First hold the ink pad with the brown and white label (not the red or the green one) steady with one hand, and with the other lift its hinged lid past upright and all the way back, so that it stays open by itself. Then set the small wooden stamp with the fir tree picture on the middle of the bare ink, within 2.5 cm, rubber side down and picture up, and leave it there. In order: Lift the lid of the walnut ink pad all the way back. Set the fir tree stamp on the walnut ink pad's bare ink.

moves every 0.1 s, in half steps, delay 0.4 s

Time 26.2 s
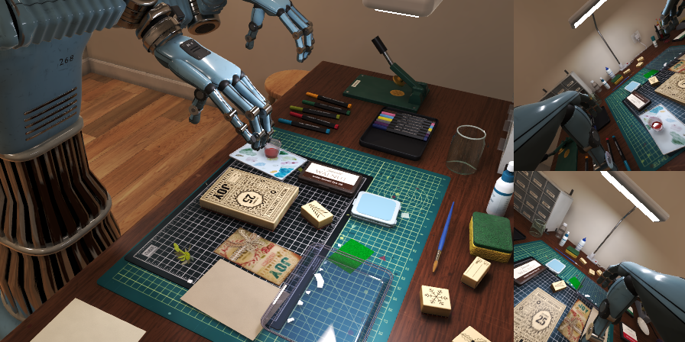C535 R489599430500600500588500452108t516523626i525655627m507655627r489656622l472656603e399551396 L511601522500600500412500548108t516477626i525345627m506345627r489344622l472344603e462605595

hold
Rt507504501i500504499m500501500
Rt536527500i501518492m500513499r500505499
Rt560558483i502532480m499537490r498520493l496505495
Rt555583457i503539468m498545482r495533484l491510489
Rt516588438i503531468m498545469r493537476l486517478
Rt487563450r494529475l487517477
Rt477533474m500510488r497513486l492508488
Ri501500500m500499500r499505492l497502496
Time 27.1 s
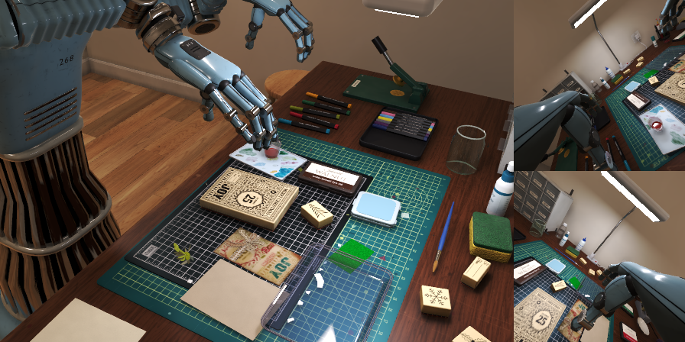C535 R489599430500600500588500452104t565560621i526680614m506681623r488669619l470657602e399551396 L511601522500600500412500548108t516477626i525345627m506345627r489344622l472344603e462605595

Rt491500506i502491513m500465531r500487514l499499500
Rt489493515i503481525m500392535r504428540l504469526
Rt483487519i503475529m501357485r508370512l515413525
Rt478485515i501473526m501389442r509375456l521391485
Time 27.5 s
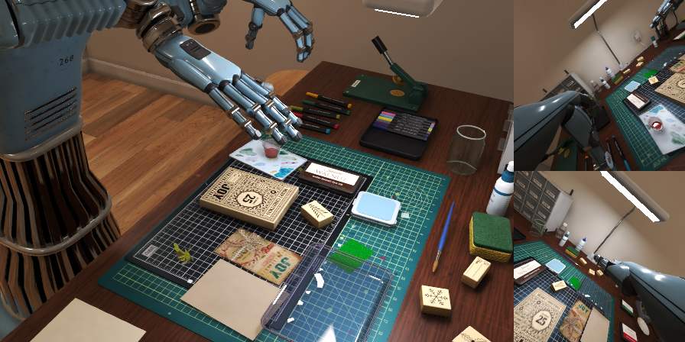C535 R489599430500600500588500452055t564637563i529704588m505713598r481703593l457672583e399551396 L511601522500600500412500548108t516477626i525345627m506345627r489344622l472344603e462605595

Rt482489509m501454439r505428436l515420449
Rt489493503i499489508r502482459l509469453
Rt496497502m500499492r500498489l503497477
Rt498499500i500498501r500500497
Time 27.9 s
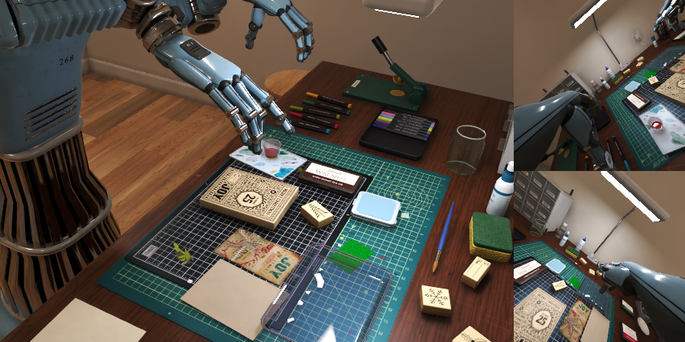C535 R489599430500600500588500452000t546626582i532678619m506569598r489576610l470587608e399551396 L511601522500600500412500548108t516477626i525345627m506345627r489344622l472344603e462605595

Rt499499501m500500498r500500497l501501496
Rr500500497 Lr499512503l500503502
Rr500500497 Lr499548501l502530515
Rr500500497 Li501500500r500579478l507571508
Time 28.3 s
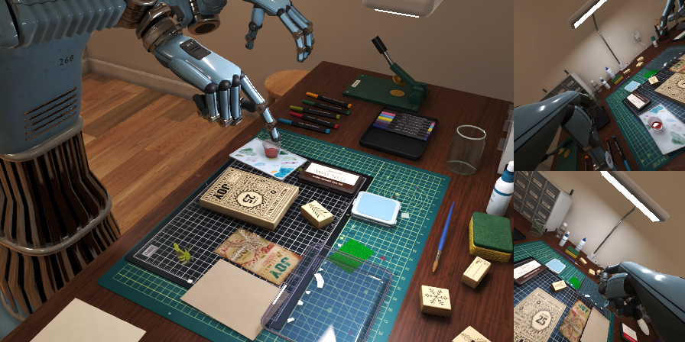C535 R489599430500600500588500452000t535619585i532668627m506562570r491558568l478557559e399551396 L511601522500600500412500548108t516477626i525345627m506345627r489344622l472344603e462605595

Lr502576450l509587473
Lr502543455l505562447
Lr502514472l502525455
Lr501502494l500501481
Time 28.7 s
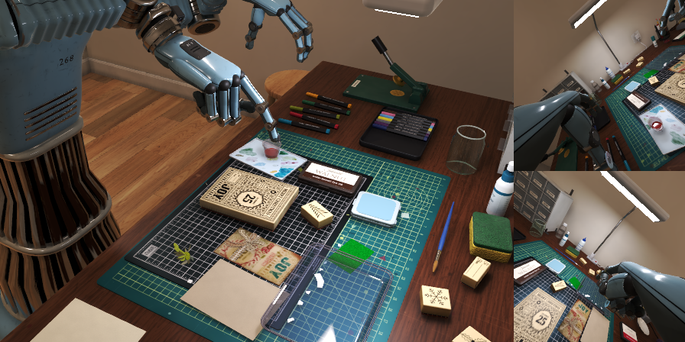C535 R489599430500600500588500452000t534619586i532667627m506562569r491558565l479558557e399551396 L511601522500600500412500548108t516477626i525345627m506345627r488393622l475377618e462605595

Lr500501497l502501496
Lr500501497l501500497
hold
R500504500 L500504500r500500497
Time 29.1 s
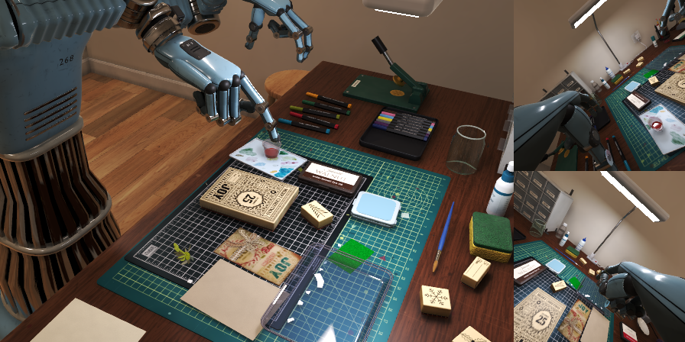C535 R489599430500600500588500452000t534619586i532667627m506562569r491558564l479558557e399551396 L511601522500600500412500548108t516477627i526345627m506345627r490436576l479440568e462605595

R500518500e508532493 L500518500l501500498e499508506
R501534498e513558486 L501532498e500518509
R502548496501500503500e517566484 L504544497501500503500e501530507
R501548498e516562486 L502548501e498534508
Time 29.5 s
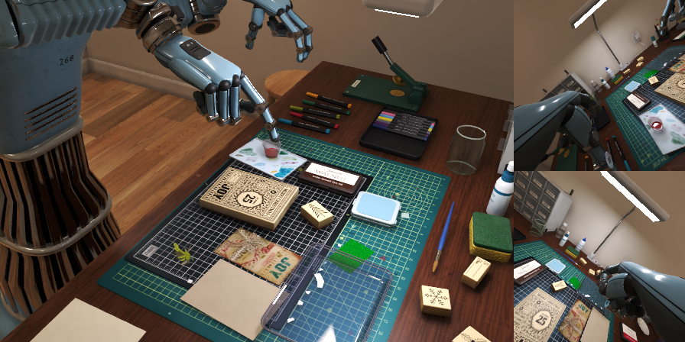C535 R489599430500600500588500452000t534619586i532667627m506562569r491558564l479558557e399551396 L512601522500600500412500548108t516477626i526345627m506345627r491437573l479440564e462605595

R499548502e515560487 L499548502e498538508
R500542500e515556487 L498542499e503538504
R500536500e514552489 L499536497e506536501
R500538500e514550489 L500536500e506536501
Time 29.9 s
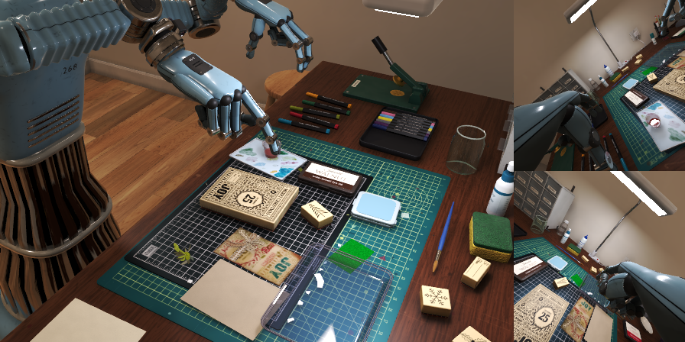C535 R490607429499600501588501452000t534619586i532667627m506562569r491558564l479558557e402565393 L512609522499600500412499548108t516477626i526345627m506345627r491437572l480440563e462611597

R500538500e514552489 L500538500e506538501
R500538500e516554490 L500540500e506540501
R499538502e517554488 L497538501e506540501
R499540502e517556488 L497540501e506542501
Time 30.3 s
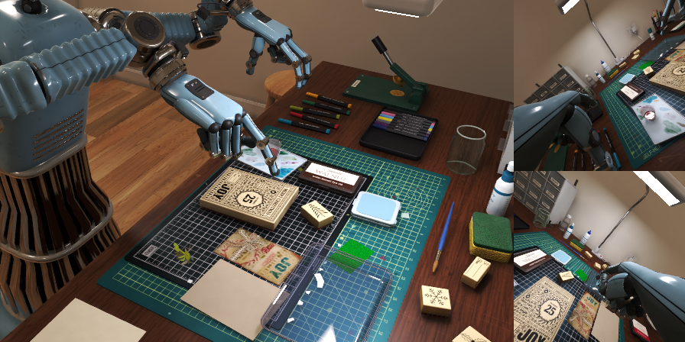C535 R490617429499600501588501452000t534619586i532667627m506562569r491558564l479558557e405577390 L512619522499600501412499548108t516477626i526345627m506345627r491437572l480440563e463620598

R497538501e517558488 L499538502e506542501
R497528501e518552491 L497528501e507536499
R497514501498500499500e515540492 L497516501499500497500e508524502
R495502502e509522495 L497504501
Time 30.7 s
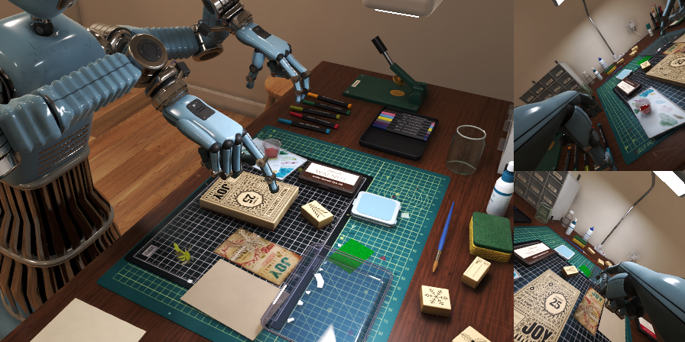C535 R490627429499600501588501452000t534619586i532667627m506562569r491558564l479558557e409589388 L512630522499600500412499548108t516477626i526345627m506345627r491437572l480440563e464630598

R497500501500500500500e503506499 L497500501
hold
R500504500 L500502500
hold
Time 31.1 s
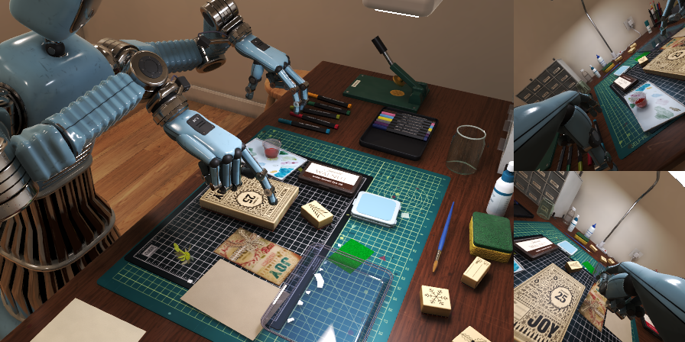C535 R489631429500600500588500452000t534619586i532667627m506562569r491558564l479558557e412598386 L512634522500600500412500548108t516477626i526345627m506345627r491437572l480440563e465635598

R501500503 L502500496500502500500t500493500i500507500m500507500
R505500507500494500500 L509500482500512500500t500492502i500511500m500511500
R514500512500486500500 L517500466500524500500t500491501i500505500m500505500
R521500517500480500500 L525498450500536500500t500497502i500504500m500505500
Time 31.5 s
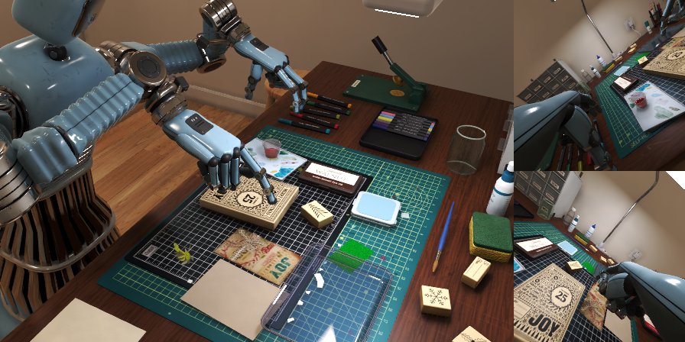C535 R489631430500600500588500452000t534619586i532667627m506562569r491558564l479558557e412598386 L512633522500600500412500548108t516477626i526345627m506345627r491437572l480440563e465635598

R524500523500476500500 L532498440500544500500t500498500
R525500526501474498500 L534498434498546499500t500498500i500501500m501500500
R525502526501474498500 L533498434498546499500t500495500i500502500m500502500r500500498l501500498
R526502524500474500500 L534500434498546499500t500498498i500501500m500501500r499500500l501500500
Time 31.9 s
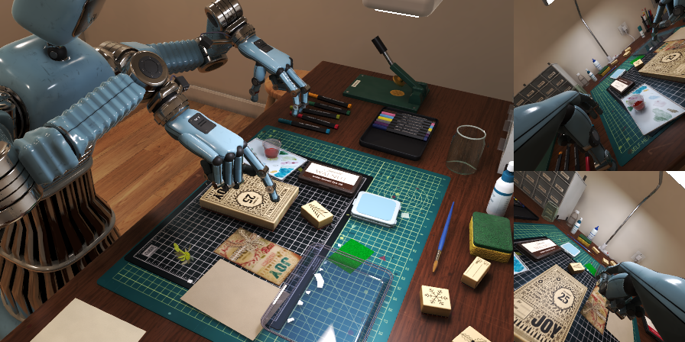C535 R491631432500600500591500458000t534619586i532667627m506562569r491558564l479558557e413598387 L514633517500600500419500559099t516469628i526353627m506353627r491437572l480440563e468633596

R526502524500474500500 L534500434498546499500t500498500i500502500m500503500r500500499l500500499e550500444
R524504523501474498500 L534502434496544498500t500495501i500505501m500505501r500500497l500500497
R524508523501474498500 L534504434496544498500t500500499i500499500m500499500r500500501l501500500
R524512523501474498500 L533506434498546499500i500499500m500498500
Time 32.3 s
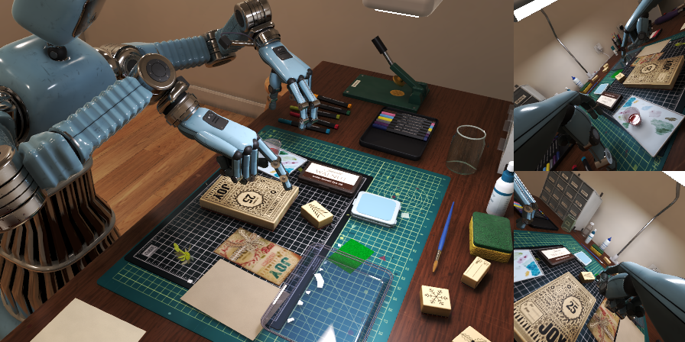C535 R497631437500600500597500477000t534619586i532667627m506562569r491558564l479558557e414600387 L522633503499600501445498583095t516467629i526355627m507355627r491437571l480439562e476627589

R525514521501476498500 L533508434498546499500l501500502
R522516520501476498500 L533510434499544497500
R517522520500474500500 L532514435499544497500
R515526514500474500500 L530522439499544497500
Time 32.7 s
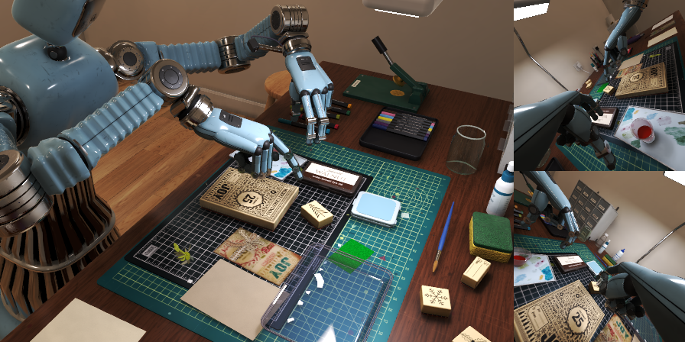C535 R503632443500600499600500497000t534619586i532667627m506562569r491558564l479558557e416603388 L529634488499600501477499597091t516465628i526357628m507358628r491438570l479440561e488629571

R511528510503476499500 L529528445501542498500
R504526506503480499500 L518532464501534498500
R501518503501486498500 L509528482499524497500
L504516495
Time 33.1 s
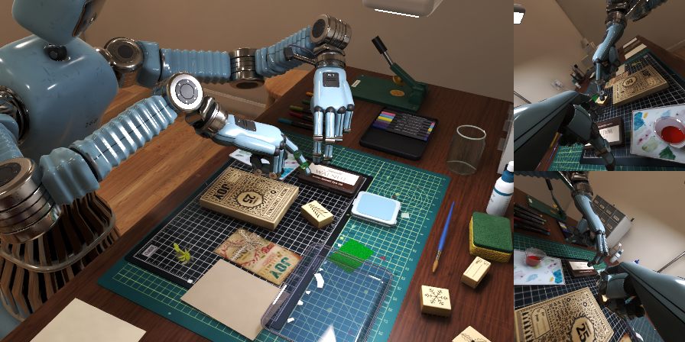C535 R509638447500600499598500519000t534619586i532667627m506562569r491558564l479558557e418607388 L538638472499600500517500599094t516466626i526356628m507356627r491437572l479439563e497627547

L500504500500502500500
R498500499
R498500499
hold
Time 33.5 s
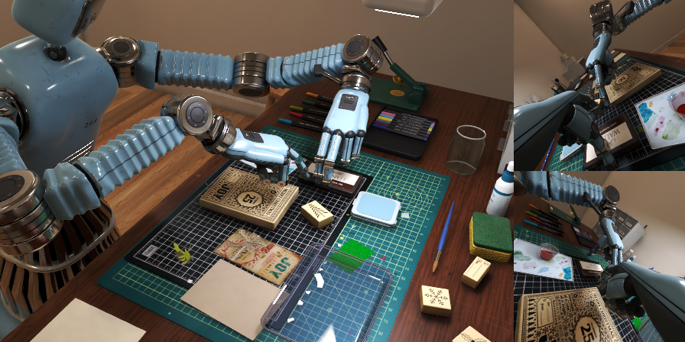C535 R509642448501600500595499530000t534619586i532667627m506562569r491558564l479558557e417611387 L540643466500600500535500594094t516466626i526356628m507356627r491437572l479439563e498623534

hold
hold
hold
R499506502 L498508504
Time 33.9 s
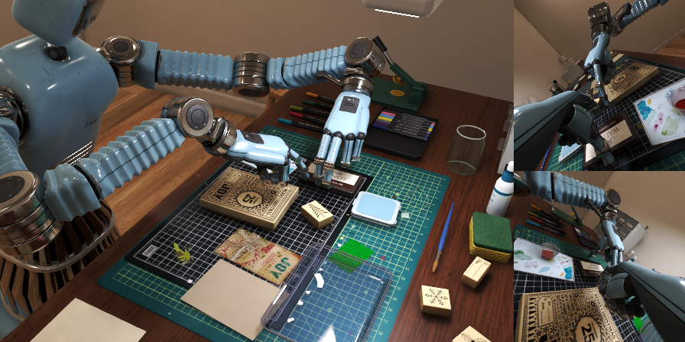C535 R509642448501600500595499530000t534619586i532667627m506562569r491558564l479558557e417611387 L540644467500600500535500594094t516466626i526356628m507356627r491437572l479439563e498623534

R498514504 L497518505t500496501i500502500m500502500r500500499l501500499
R500520504 L498524504500498500500t500498501r500499500l501500500
R500518504 L499526502t500496501i500503500m500503500r500500498l501500499
R500518504 L500520500t500492501i500506501m500507500r500500496l501500497
R500518504 L498512499t500488501i499508501m500509500
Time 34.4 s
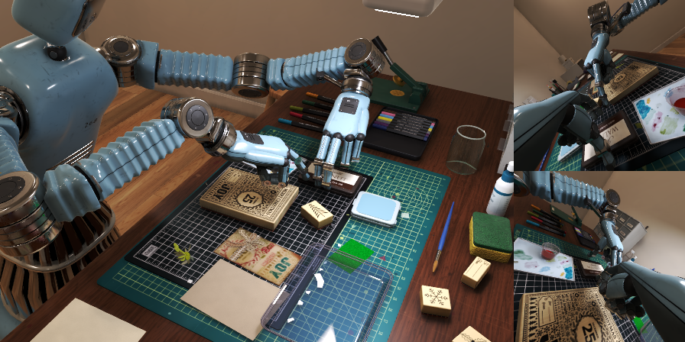C535 R509644448501600500596499530000t534619586i532667627m506562569r491558564l479558557e417611387 L540646467500600500535500594091t516465627i526357628m507357627r491437571l479439562e498624535

Lt500493501i499505501m500505501r500500496l501500496
R500504500 L499510502t500494500i500507500m500505500r499500496l501500497
R500500500 Lt500497500i500505500m500504500r499500496l501500497
Lt500499500i500504500m500503500r499500496l500500497
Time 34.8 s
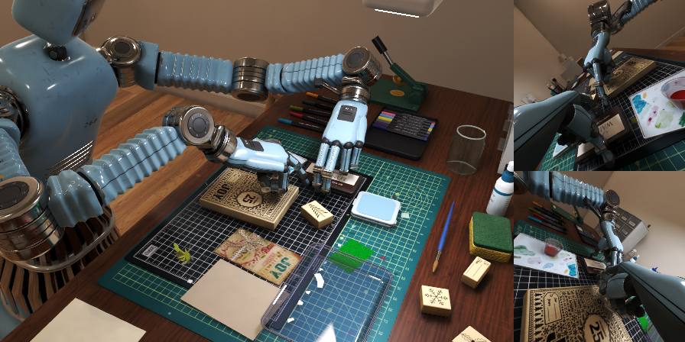C535 R509648449501600500595499530000t534619586i532667627m506562569r491558564l479558557e418614387 L540649467500600499535501594078t516457628i525361628m507363627r491438568l480439560e498627536

Lt500498500m500504500r500500496l500500497
R501500498500498500500 L502508501t500492501i500506501m500508500r500499497l500499497
R503502499 L500504500t501485501i500510501m500512500
R503504499500498500500 Lt501484501i499511501m500513500r499499498l500499498
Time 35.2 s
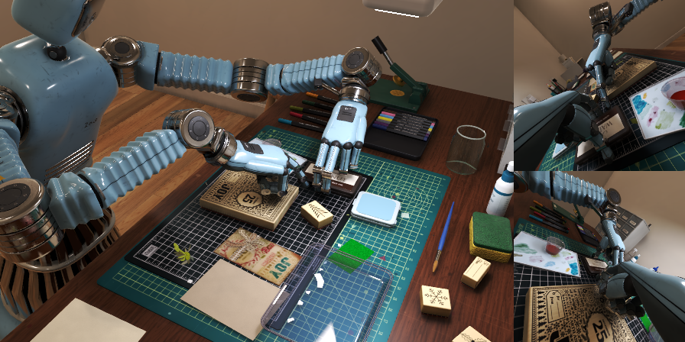C535 R509648449501600500595499530000t534619586i532667627m506562569r491558564l479558557e418614387 L540649467500600499535501594077t516457628i525364627m507363627r491438564l479439556e498627536

R502504501 Lt501482501i499512501m500515500r499499498l500500498
R503502504500498500500 Li499512501r499499498
R505500507 Lr500499498l501500498
R507500508 Lt501484500r500498498
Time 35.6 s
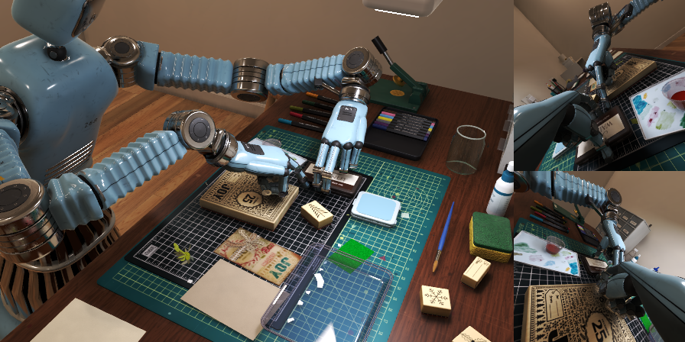C535 R510649449501600500595499531000t534619586i532667627m506562569r491558564l479558557e418614387 L540649467500600500535500594074t516455628i526365627m507364627r491437561l479438553e498627536

R506500510
R505500512 L500508500
R505500512
Ri503504498 L500508500496500503500
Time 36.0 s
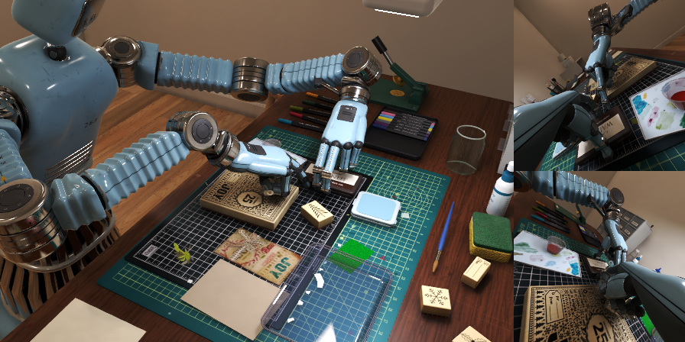C535 R511649450500600500595500532000t534619586i531666628m506562569r491558564l479558557e419615388 L540649467500600500535500594073t516454628i525366627m507364627r491436558l478438551e498627536

Ri503505497 L502506501494500504500
Ri504506496 L501504503491500505500
L499504502488500505500
Ri504507495 L501502503485498508500
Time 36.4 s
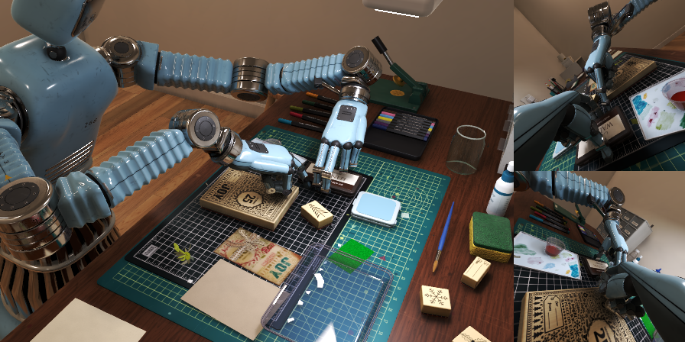C535 R512649451501600500595499531000t534619586i529663630m506562569r491558564l479558557e420615389 L540649467499600499535501594073t515455628i525367628m507365627r491436558l479438551e498627536

Ri505507495 L501500503479498512500
Ri505508495 L502500505473500514500
L504500506471500515500
L502502505471500515500
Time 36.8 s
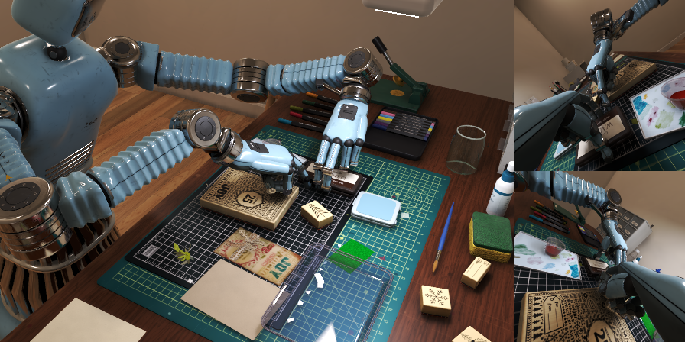C535 R512649451501600500595499531000t534619586i530664628m506562569r491558564l479558557e420615389 L540648468495599490534511593073t515455628i525367628m507365627r491436558l479438551e497628537

Ri504508495 L503502504472500515500
L502506501481500511500
hold
R502498505i505509494
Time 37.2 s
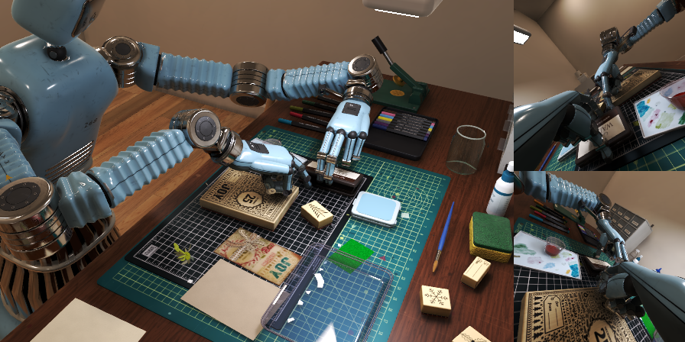C535 R512649451500600500595500531000t534619586i531665628m506562569r491558564l479558557e420615389 L540646469486594470532533589072t515455628i525367628m507365627r491436558l479438551e497632538

hold
hold
R494498495i504509494 L497512496t503482501m499513499
R485498486
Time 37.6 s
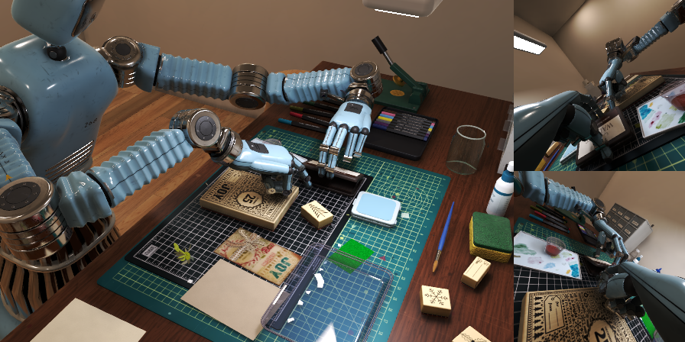C535 R512649451500600500595500531000t534619586i532665628m506562569r491558564l479558557e420615389 L541645469483592466531538587072t515455628i525368628m507366627r491436558l479438551e497632537

R487492489i503507495
R494486499500498500500i500501499
R502484510i497495504 L499512497
R506488514i496493505
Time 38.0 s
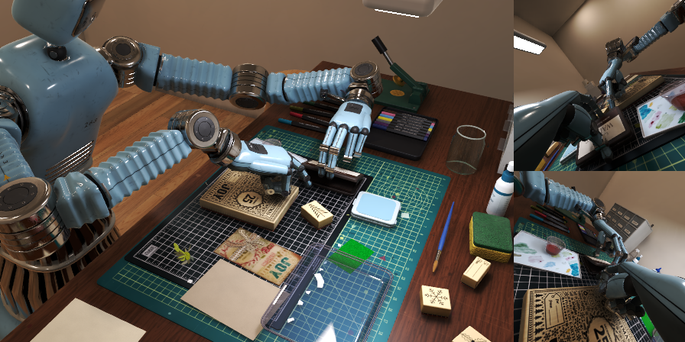C535 R510649450500600500595500531000t534619586i535672624m506562569r491558564l479558557e418615388 L541645469483592466532538587072t515455628i525367628m506365627r491436558l479438551e497633538

R508496515
R507502512
R505510509
R503516504
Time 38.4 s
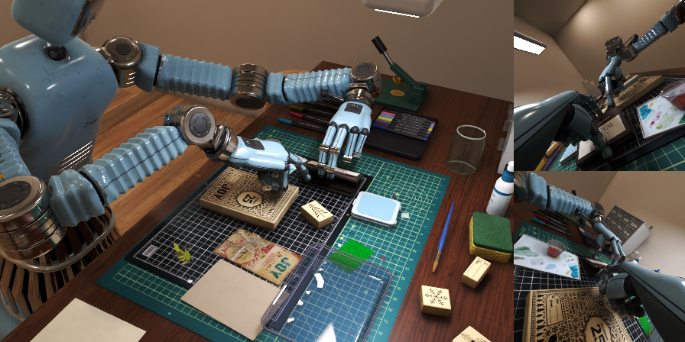C535 R510646451500600500595500532000t534619586i533670625m506562569r491558564l479558557e419613388 L541645469483592465532538587072t516455628i525367628m506365627r491436558l479438551e497632537

hold
R500506500
Ri500499500
L497512496
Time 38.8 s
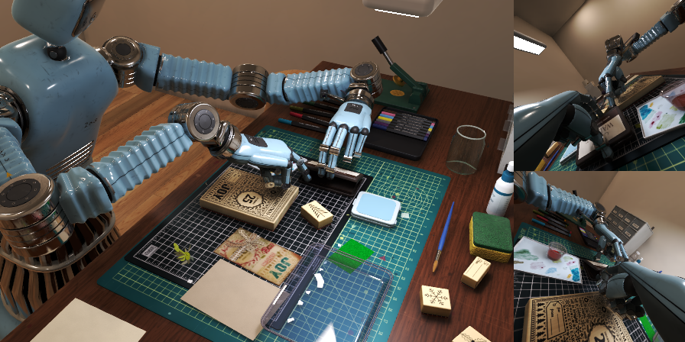C535 R511648453501600500595499532000t534619586i532667627m506562569r491558564l479558557e421614389 L541645469483592465532538587072t516455628i525367628m506365627r491436558l479438551e497633537

hold
Ri501499501
L498512495502500501500t502487501i500508501m500510500
L495508491510498494500t501496500i500503500m500503500
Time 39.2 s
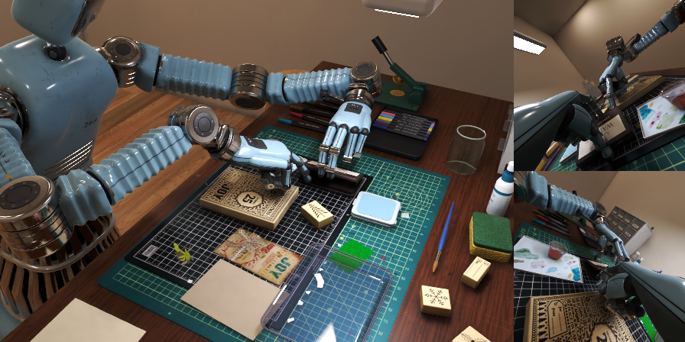C535 R511648453501600500595499532000t534619586i532667626m506562569r491558564l479558557e420614389 L541645469483592466532538587072t516455628i525367628m506365627r491436558l479438551e497633537

L494506490518498486500t500501500i500499500m500499500
L494504490525500486500t500503500i500497500m500497500
L495500488530500488500t500504500i500494500m500494500
Ri500499501 L495496491532500489500t500505500i500494500m500495500r500499504l501501505
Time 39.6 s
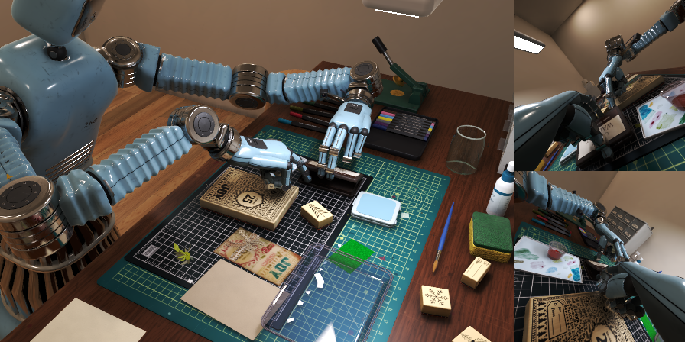C535 R511648453502600500595498532000t534619586i532667627m506562569r491558564l479558557e420615389 L540645468486594469532534589073t516456628i526367628m506365628r491436558l479438551e497633538

L498496495530500488500t500505499r500501505l500501504
R498504499 L499498497518500491500t500503499r500501510l501501508
Lt500501500r500500506l500500504
R500504500 L501500503t500499500r499499505l500499504
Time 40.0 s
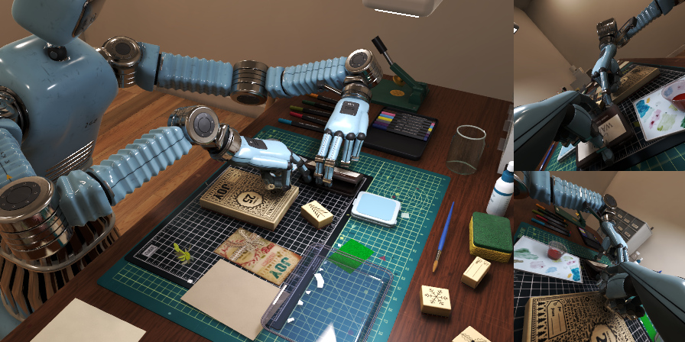C535 R511648453502600501595498532000t534619586i532667627m506562569r491558564l479558557e420615389 L540646467496600491535510593082t516460628i526362628m506360628r491436558l479438552e497628536

Li500499499r500500503l501500502
R499504502 L499498502502500501500t500495500i500505499m500506500r500501505l502501504
R498504499 L500494500508500497500t500489501i500511500m500512500
R498504499i500498501 L502490501514500494500t500488501i500512500m500512500
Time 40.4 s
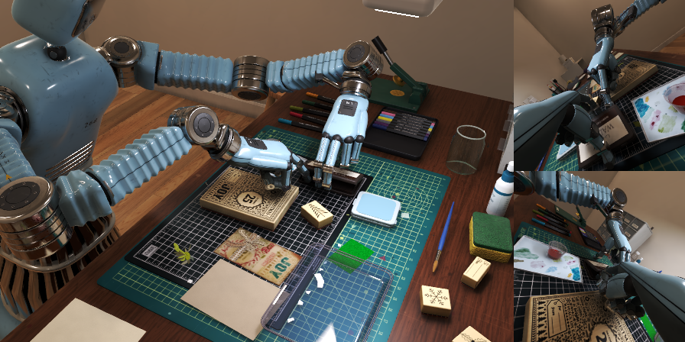C535 R511648453501600500595499532000t534619586i532667627m506562569r491558564l479558557e420614389 L540646467500600499535501594086t516463627i525361628m506360628r491436567l478439559e498626535

L505486507513500495500t500488500i500512500m500512500
L507484512510500498500t500489500i500512500m500512500
Ri499497501 L506484514505500498500t500489499i500512500m500512500
L505480512t500489499i500512500m501512500
